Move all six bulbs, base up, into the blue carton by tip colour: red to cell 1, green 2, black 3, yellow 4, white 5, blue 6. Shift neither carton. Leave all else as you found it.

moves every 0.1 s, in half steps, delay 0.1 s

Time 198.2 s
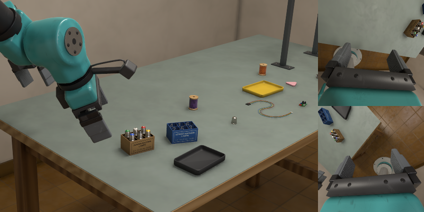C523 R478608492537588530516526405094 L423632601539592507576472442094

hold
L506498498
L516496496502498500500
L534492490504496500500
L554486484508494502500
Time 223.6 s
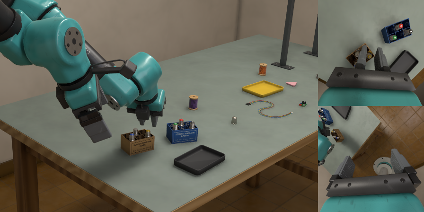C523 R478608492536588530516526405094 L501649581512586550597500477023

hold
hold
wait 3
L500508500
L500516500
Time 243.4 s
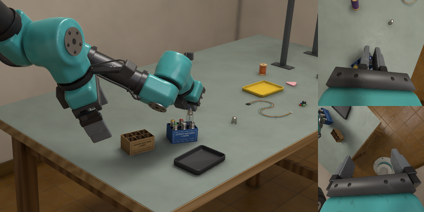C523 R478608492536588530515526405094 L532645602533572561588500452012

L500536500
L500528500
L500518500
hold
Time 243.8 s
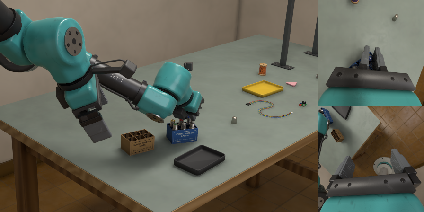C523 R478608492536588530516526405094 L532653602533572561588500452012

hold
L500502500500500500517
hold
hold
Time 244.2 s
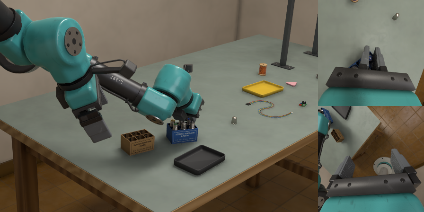C523 R478608492536588530516526405094 L532654602533572561588500452016

hold
L500498500
L500488500
L498474500
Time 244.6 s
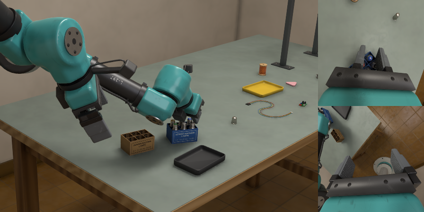C523 R478608492536588530515526405094 L532654602533572561588500452029

L492454498
L480438494
L460446486
L442464482
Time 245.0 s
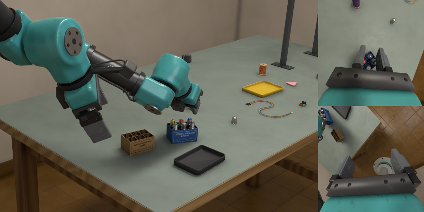C523 R478608492536588530515526405094 L530644601533572561588500452029

L428474477
L414478473
L408482471
L414486473
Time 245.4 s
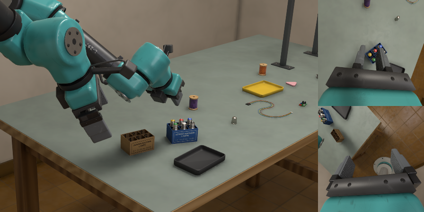C523 R478608492536588530515526405094 L514638596534572561588499452029

L430488477
L452492486
L472496492
L486498496
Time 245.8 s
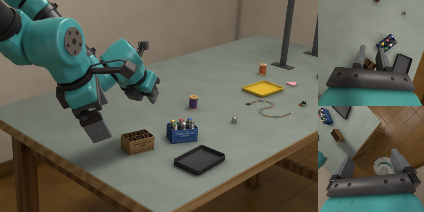C523 R478608492536588530516526405094 L499635591534572561588499452029

hold
hold
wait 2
L498500500
hold
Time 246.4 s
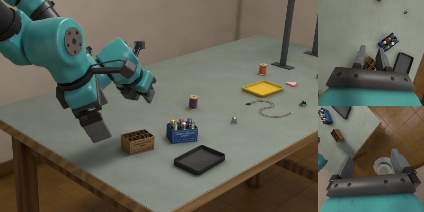C523 R478608492536588530516526405094 L498634591533572561588500452029

L500500500
hold
hold
hold
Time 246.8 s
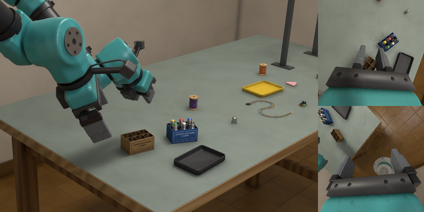C523 R478608492536588530515526405094 L497634590533572561588500452029

hold
hold
hold
hold
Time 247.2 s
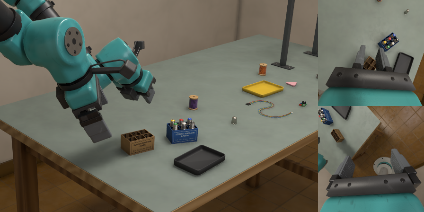C523 R478608492536588530515526405094 L497634590533572561588500452029

done
